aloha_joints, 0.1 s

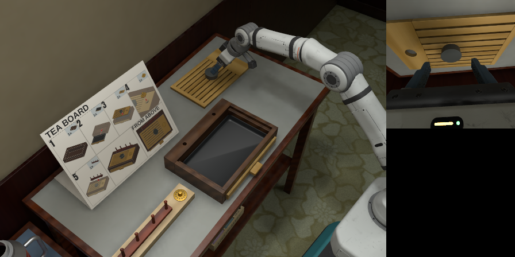R joints 4 48 58 6 45 -13, 854 -44 90, 48 4 -88, -9 100 0, 79. Torso joints 329. Base. Camera 45 957 1224, 45 -47 -76, -73 -68 -1
[0.078, 0.841, 1.020, 0.111, 0.789, -0.222, 0.72, 0.329, 0.000, 0.000, 0.000]

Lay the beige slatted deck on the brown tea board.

[0.074, 0.839, 1.024, 0.108, 0.785, -0.217, 0.72, 0.329, 0.011, 0.001, -0.008]
